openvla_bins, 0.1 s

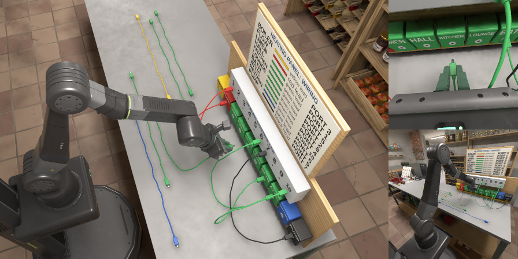R 117 61 1196, 58 23 78, 34 80 -49, 13. Base. Camera 1178, 0 -52 -85

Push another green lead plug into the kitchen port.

134 129 133 128 128 128 0 128 128 128
